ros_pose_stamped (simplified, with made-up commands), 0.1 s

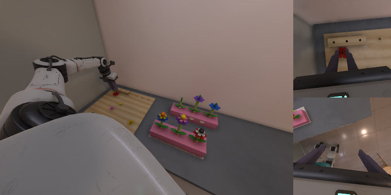R 366 -246 339, 0 0 -100, 0 -100 0, 128. L 359 774 65, 24 13 -96, 50 -87 1, 25. Base. Head 51 40. Camera 124 66 551, 48 60 -64, 78 -63 0
right_pose: {position: {x: 0.3655, y: -0.2460, z: 0.3393}, orientation: {x: -1.000, y: 0.001, z: 0.000, w: 0.000}}
right_gripper: {position: 0.1280}
left_pose: {position: {x: 0.3593, y: 0.7737, z: 0.0647}, orientation: {x: -0.957, y: -0.255, z: -0.134, w: 0.033}}
left_gripper: {position: 0.0249}
base: {forward: 0.0000, left: 0.0000, turn_left: 0.000}
head: {pan: 0.891, tilt: 0.693}

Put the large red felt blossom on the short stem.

left_pose: {position: {x: 0.3593, y: 0.7737, z: 0.0619}, orientation: {x: -0.957, y: -0.255, z: -0.134, w: 0.033}}
